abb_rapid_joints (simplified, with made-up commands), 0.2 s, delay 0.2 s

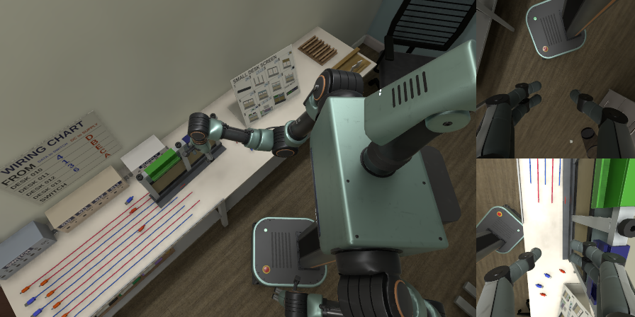R joints 10 4 103 2 -109 40, 478 -264 281, 8 -4 -100, 76 -65 9, 43, tips 0 -31 146, 12 30 147, -12 30 147. L joints -49 9 121 9 -75 -17, 127 257 134, -6 -4 -100, -93 36 4, 44, tips 0 31 145, 12 -30 147, -12 -30 147. Torso joints 928. Base. Camera 314 228 1271, 1 -44 -90, -100 -3 0
T_ROB_R: MoveAbsJ [10.3,3.8,103.0,1.7,-108.6,40.4], v10, fine, tool0;
T_ROB_R: g_MoveTo 43.5;
T_ROB_R: Set_thumb [0.0,-30.8,145.8];
T_ROB_R: Set_index [11.5,29.8,146.8];
T_ROB_R: Set_middle [-11.5,29.7,146.8];
T_ROB_L: MoveAbsJ [-48.9,9.0,120.7,9.0,-74.7,-17.0], v10, fine, tool0;
T_ROB_L: g_MoveTo 43.8;
T_ROB_L: Set_thumb [0.0,31.1,145.3];
T_ROB_L: Set_index [11.5,-29.9,147.0];
T_ROB_L: Set_middle [-11.5,-29.7,146.8];
Set_torso [927.8];
Set_base [0.0,0.0,0.0];

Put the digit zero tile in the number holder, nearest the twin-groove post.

T_ROB_R: MoveAbsJ [-6.5,20.4,113.7,16.8,-100.7,47.0], v400, fine, tool0;
T_ROB_R: g_MoveTo 43.6;
T_ROB_R: Set_thumb [0.0,-30.9,145.8];
T_ROB_R: Set_index [11.5,30.3,146.7];
T_ROB_R: Set_middle [-11.5,30.2,146.7];
T_ROB_L: MoveAbsJ [-49.0,8.9,120.7,8.9,-74.7,-17.1], v10, fine, tool0;
T_ROB_L: g_MoveTo 44.4;
T_ROB_L: Set_thumb [0.0,31.2,145.3];
T_ROB_L: Set_index [11.5,-30.0,146.9];
T_ROB_L: Set_middle [-11.5,-29.8,146.8];
Set_base [-0.1,0.0,0.0];
